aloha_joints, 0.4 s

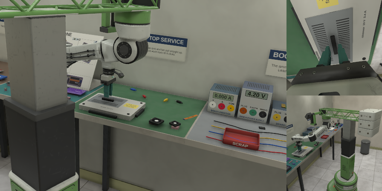R joints -105 77 99 93 -76 -82 -97, 596 385 66, 0 0 -100, -96 -29 0, 26. Torso joints 518. Base. Camera -597 -801 696, 74 58 -35, 63 -77 6
[-1.832, 1.339, 1.735, 1.623, -1.326, -1.427, -1.693, 0.28, 0.518, 0.000, 0.000, 0.000]

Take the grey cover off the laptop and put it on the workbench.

[-1.835, 1.300, 1.757, 1.598, -1.293, -1.398, -1.677, 0.28, 0.519, 0.000, 0.000, 0.000]
